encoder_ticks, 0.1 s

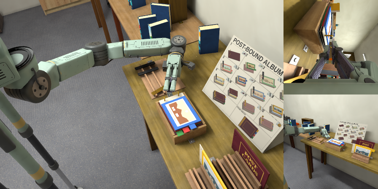R joints -35 69 86 64 28 105 6, 674 -156 80, -71 -69 -11, -7 -9 99, 6. Torso joints 592. Camera 281 -781 817, 28 65 -71, 84 -53 -15
1652,2836,3027,2782,2370,3245,2121,6,592

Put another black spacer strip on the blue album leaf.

1581,2884,3038,2885,2430,3161,2083,8,592
